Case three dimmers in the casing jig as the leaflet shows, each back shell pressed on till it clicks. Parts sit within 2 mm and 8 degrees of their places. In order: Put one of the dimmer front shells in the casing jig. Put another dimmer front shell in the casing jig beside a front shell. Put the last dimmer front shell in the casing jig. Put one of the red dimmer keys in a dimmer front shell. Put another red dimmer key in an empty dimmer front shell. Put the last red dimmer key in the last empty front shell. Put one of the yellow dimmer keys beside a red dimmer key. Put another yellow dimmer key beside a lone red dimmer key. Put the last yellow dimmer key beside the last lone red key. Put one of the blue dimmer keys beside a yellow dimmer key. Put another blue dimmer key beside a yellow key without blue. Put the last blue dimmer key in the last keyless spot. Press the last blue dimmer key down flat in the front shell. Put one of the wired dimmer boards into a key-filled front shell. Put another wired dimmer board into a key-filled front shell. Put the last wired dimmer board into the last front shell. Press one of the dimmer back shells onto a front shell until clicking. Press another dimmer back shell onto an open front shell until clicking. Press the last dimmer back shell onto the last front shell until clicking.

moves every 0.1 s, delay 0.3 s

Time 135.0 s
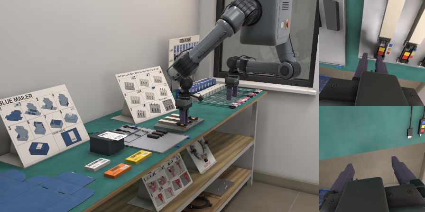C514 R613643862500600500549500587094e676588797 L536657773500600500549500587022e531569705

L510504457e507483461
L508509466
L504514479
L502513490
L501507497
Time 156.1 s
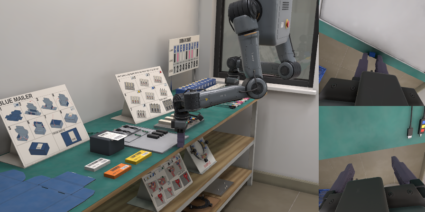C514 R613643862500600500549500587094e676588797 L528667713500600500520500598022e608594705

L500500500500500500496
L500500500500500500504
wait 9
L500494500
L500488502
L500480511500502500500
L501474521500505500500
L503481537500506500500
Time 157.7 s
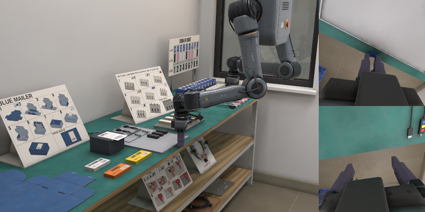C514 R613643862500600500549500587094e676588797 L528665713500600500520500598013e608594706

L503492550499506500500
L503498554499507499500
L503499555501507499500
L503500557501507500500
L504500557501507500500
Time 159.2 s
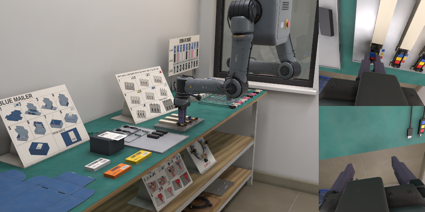C514 R613643862500600500549500587094e676588797 L533658782500600500549500587013e590596721

L500508501
L499507500
L500504500
L500502500
L500502500
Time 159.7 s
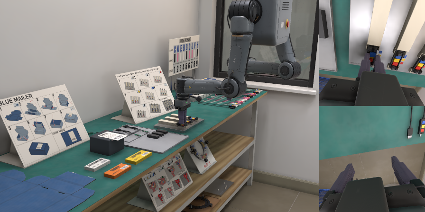C514 R613643862500600500549500587094e676588797 L534660783500600500549500587013e588596719

hold
hold
L500500500
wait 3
L500500500500500500510
L500500500500500500506
hold
hold
L500498500
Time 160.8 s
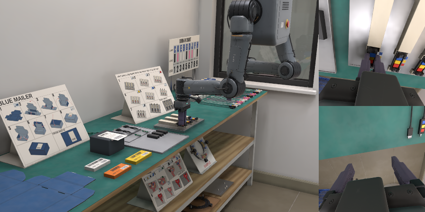C514 R613643862500600500549500587094e676588797 L534661783500600501549499587013e587596719

L500492500
L495488497500500500503
L483491492
L468496486
L453498479
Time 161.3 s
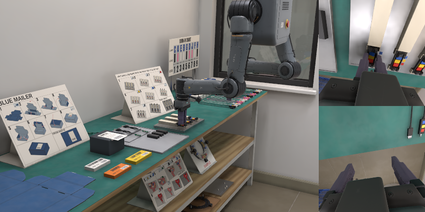C514 R613643862500600500549500587094e676588797 L533659783500600501549499587019e588596720

L444499475
L442500473
L444500474
L448500476
L455502480
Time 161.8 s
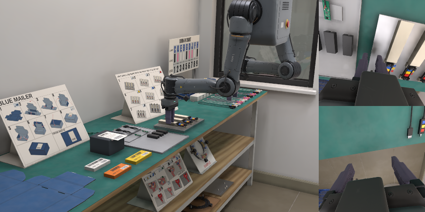C514 R613643862500600500549500587094e676588797 L514657775500600501549499587022e580595725

L467507485
L480509490e477491489
L492506495
hold
L501500501
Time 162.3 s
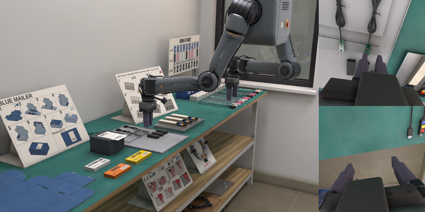C514 R613643862500600500549500587094e676588797 L488658763501600501549499587022e559589722

hold
hold
L500506500
L500512500
L500512499
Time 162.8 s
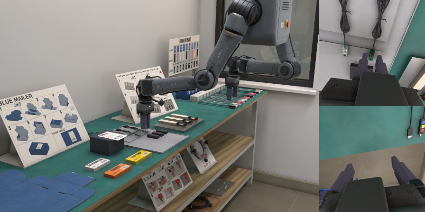C514 R613643862500600500549500587094e676588797 L485660762500600501549499587022e556588720

L500509500
hold
L501501500
hold
L500500500500500500485
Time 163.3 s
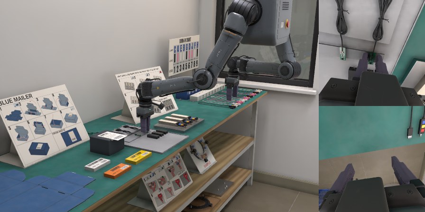C514 R613643862500600500549500587094e676588797 L485665762500600500549499587022e554587719

hold
hold
hold
hold
hold
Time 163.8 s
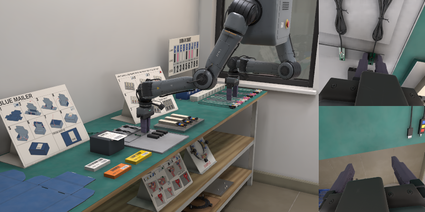C514 R613643862500600500549500587094e676588797 L485665762500600501549500587015e554587719

L500501500500500500495
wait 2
L501494500
L503488501
L515483508
L530481515
L545488521
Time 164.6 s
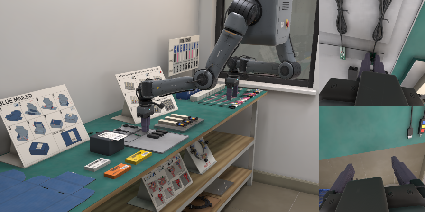C514 R613643862500600500549500587094e676588797 L485663762500600501549500587012e555587719

L555496526
L558500530
L556501533
L551500539
L548500544
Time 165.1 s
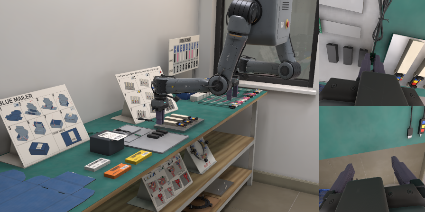C514 R613643862500600500549500587094e676588797 L507657772500600501549500587012e573593724

L544500547
L542500548
L539500545
L535501541
L527501533
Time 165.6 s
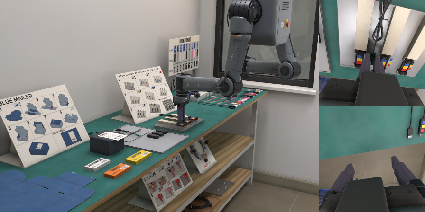C514 R613643862500600500549500587094e676588797 L535657795500600500549500587012e585595726

L520502523
L511502512
hold
hold
hold
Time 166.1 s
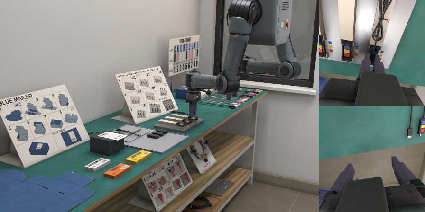C514 R613643862500600500549500587094e676588797 L551658813500600500549500587012e583594732

L500503499e495499501
L499506499
L498506499
L500505499
L501504500
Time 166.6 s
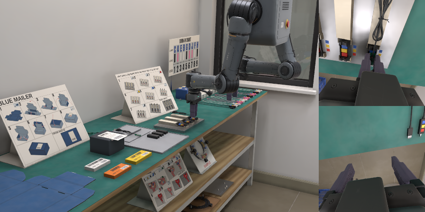C514 R613643862500600500549500587094e676588797 L551659813500600500549500587012e582594733

hold
hold
L500500500
hold
hold
L500495500
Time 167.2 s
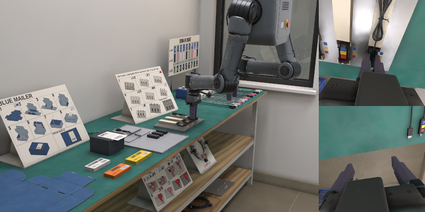C514 R613643862500600500549500587094e676588797 L551661813500600501549500587012e580594733

L498489498
L486487489
L472488478
L460492469
L454498464
L451500462
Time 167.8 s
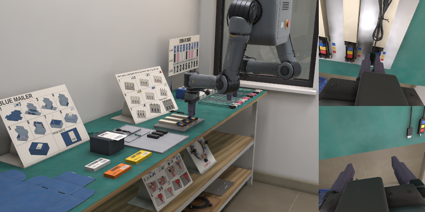C514 R613643862500600500549500587094e676588797 L546656810500600501549499587012e582594733

L450500462
L451500462
L452500462
L451499462
L452500463e468493493
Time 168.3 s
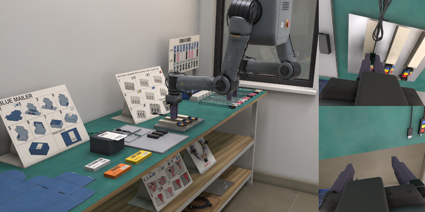C514 R613643862500600500549500587094e676588797 L520655790500600501549499587012e580594730

L454502464e465491489
L457505467e467490485
L469515477
L482523486
L493520493
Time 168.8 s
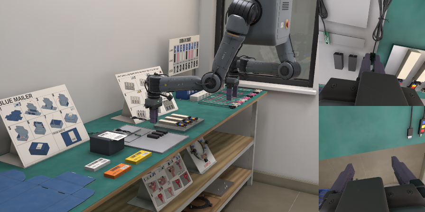C514 R613643862500600500549500587094e676588797 L493656769500600501549499587012e565591726

L499511498
L501506501
L501504501
hold
hold
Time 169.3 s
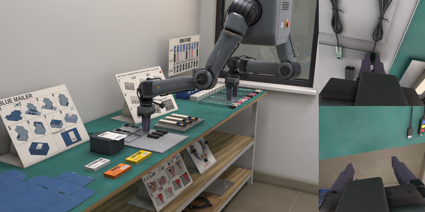C514 R613643862500600500549500587094e676588797 L486664764500600501549499587012e555587720

hold
L500500500500500500510
L500500500500500500509
hold
hold
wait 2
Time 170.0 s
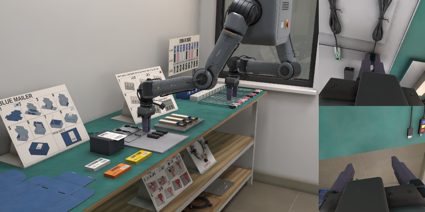C514 R613643862500600500549500587094e676588797 L486665764500600500549500587012e555587719

L500495500
L500486500
L506482503
L517484507
L532490513
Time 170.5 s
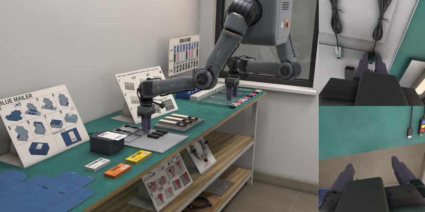C514 R613643862500600500549500587094e676588797 L486663764500600500549500587021e555587720

L547496519
L555499523
L557500524
L554501522
L549501520
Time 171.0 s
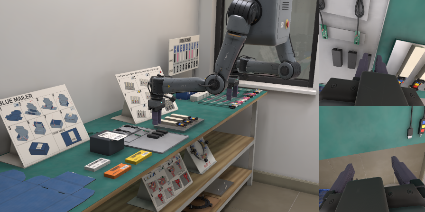C514 R613643862500600500549500587094e676588797 L503657771500600501549500587021e569592724

L541501517
L532502514
L520503508
L508502503
L501500501
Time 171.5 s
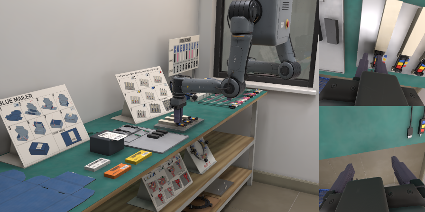C514 R613643862500600500549500587094e676588797 L530657781500600500549500587021e588596722

hold
hold
L500504500
L499508500
L499508500
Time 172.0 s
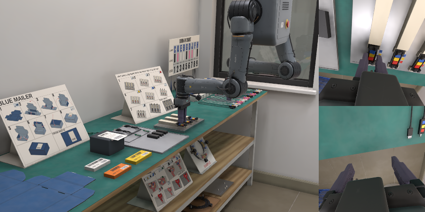C514 R613643862500600500549500587094e676588797 L533658783500600500549500587021e590596721

L499505500
L499503499
L499501498
L499500498
L500500498
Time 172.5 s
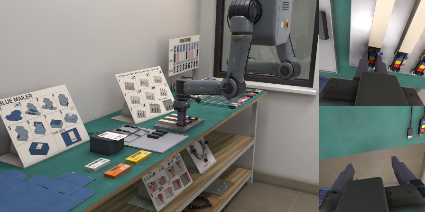C514 R613643862500600500549500587094e676588797 L533661783500600500549500587021e587596719

L500500499
hold
L500499500
L500498501
L501494503
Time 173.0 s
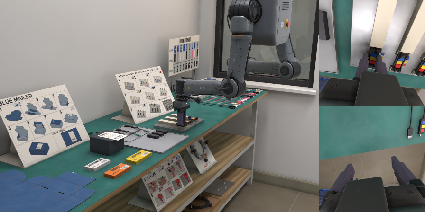C514 R613643862500600500549500587094e676588797 L533661782500600501549499587021e587596718

L502491503
L502494502
hold
L499500500
hold
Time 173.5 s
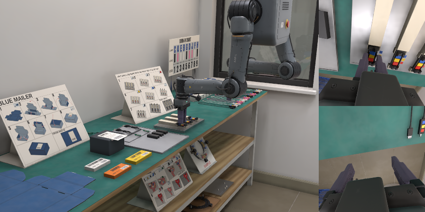C514 R613643862500600500549500587094e676588797 L533658783500600501549499587021e589596720

L500501500
L500504499
L499507498
L499507498
L500505498
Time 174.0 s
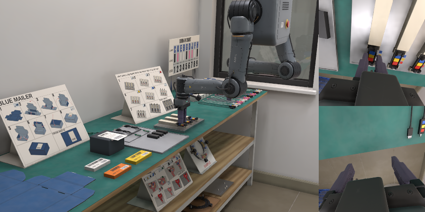C514 R613643862500600500549500587094e676588797 L533659783500600500549500587021e589596721

L500502499
L499501498
L499500498
L499500498
hold
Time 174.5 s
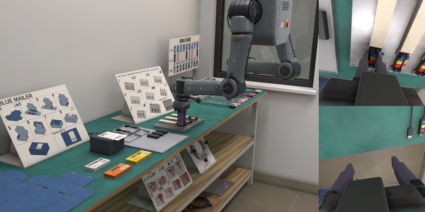C514 R613643862500600500549500587094e676588797 L533661782500600500549500587021e587596718

L499500498
hold
hold
L500500500
L501500502
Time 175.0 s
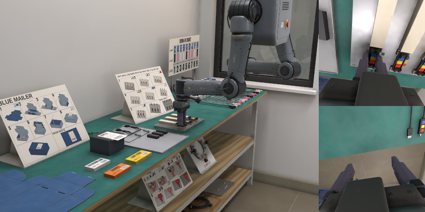C514 R613643862500600500549500587094e676588797 L533661782500600501550499587021e587596718

L501501502
L501502502
L500502501
L500502500
L500501500
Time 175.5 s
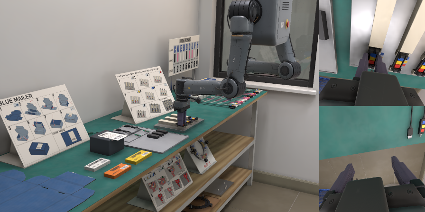C514 R613643862500600500549500587094e676588797 L533661783500600500549500587021e587596718

L500501500500500500491
hold
hold
hold
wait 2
L500501499500500500496
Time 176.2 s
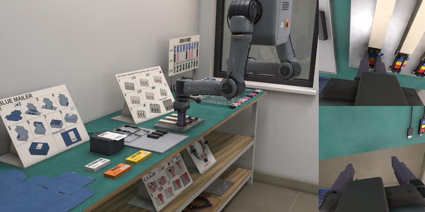C514 R613643862500600500549500587094e676588797 L533662783500600501549499587014e586596718

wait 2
L500500499
hold
L500499499
L500499499
hold
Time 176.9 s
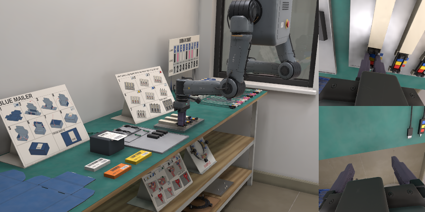C514 R613643862500600500549500587094e676588797 L533662783500600501549499587014e586596718

hold
hold
L500501499500500500512
L500502499
hold
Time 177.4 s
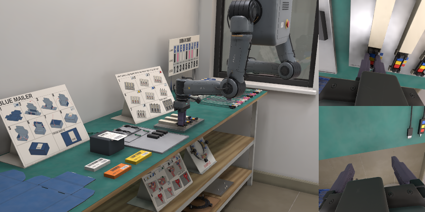C514 R613643862500600500549500587094e676588797 L533661783500600501549499587014e587596718

L500501499499500500500
hold
hold
hold
L500498500
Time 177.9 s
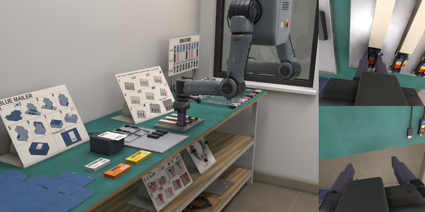C514 R613643862500600500549500587094e676588797 L533661783500600500550500587021e586596718

L500495501
L501493501
L501493501
hold
L499499500
hold
